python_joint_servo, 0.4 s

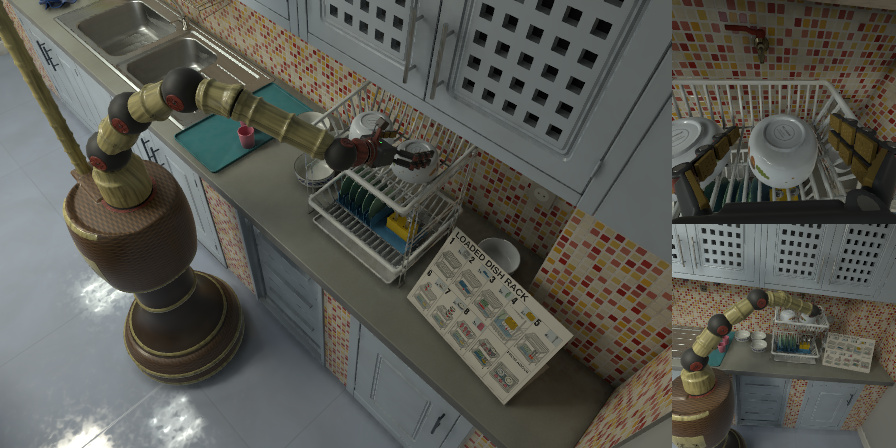R joints 61 38 10 62 76 49 77, 636 -687 434, 91 -14 -39, -11 -99 10, 132. Torso joints 270. Base. Camera -260 -1282 1424, 43 44 -79, 71 -70 0
arm.servo_j([1.072, 0.658, 0.171, 1.089, 1.334, 0.850, 1.336])
arm.gripper.move(0.132)
torso.move(0.270)
base.move(0.000, 0.000, 0.000)

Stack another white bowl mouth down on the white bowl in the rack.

arm.servo_j([1.049, 0.764, 0.131, 0.990, 1.233, 0.886, 1.413])
